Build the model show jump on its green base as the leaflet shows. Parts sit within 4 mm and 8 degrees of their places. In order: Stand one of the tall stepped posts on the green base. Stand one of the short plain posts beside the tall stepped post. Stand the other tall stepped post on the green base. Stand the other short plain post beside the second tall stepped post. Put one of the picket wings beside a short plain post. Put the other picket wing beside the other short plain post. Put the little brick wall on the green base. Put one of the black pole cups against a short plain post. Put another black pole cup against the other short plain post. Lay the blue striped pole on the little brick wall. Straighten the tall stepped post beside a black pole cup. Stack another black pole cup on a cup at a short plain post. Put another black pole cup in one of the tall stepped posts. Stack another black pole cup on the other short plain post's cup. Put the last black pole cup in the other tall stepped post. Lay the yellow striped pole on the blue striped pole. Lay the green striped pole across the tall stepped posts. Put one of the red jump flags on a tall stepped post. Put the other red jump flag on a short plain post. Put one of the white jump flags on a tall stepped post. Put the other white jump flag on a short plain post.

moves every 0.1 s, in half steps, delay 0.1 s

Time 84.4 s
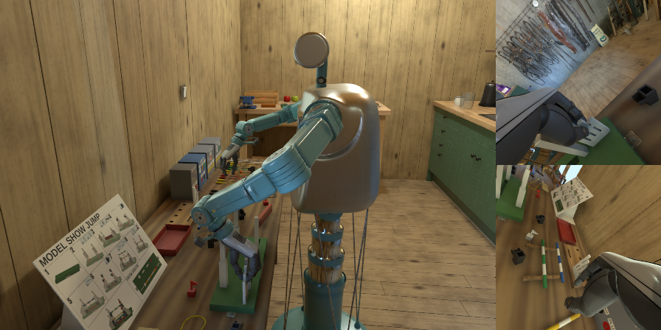C518 R478644668500600500420500439014t515527624i516567625m506544574e557584720 L498661484503600502401502516003t515463624i521445625m504445625e524574465

L500508500
L500504500
hold
hold
hold
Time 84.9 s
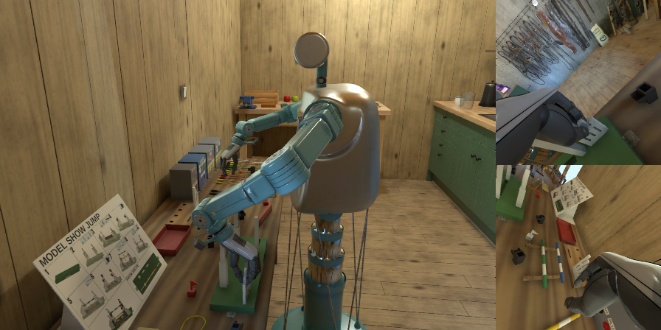C518 R478644668500600500420500439014t515527624i516567625m506544574e557584720 L498663484503600502401502516003t515463624i521445625m504445625e523575465

Rt500499500i499502501m500500501
Rt499491502i500512503m499501512
Rt499477502i500523502m498510532
Rt500468500i503531499m497539547
Rt501470497i503525497m498559538
Ri505516496m500545519
Rm501526502
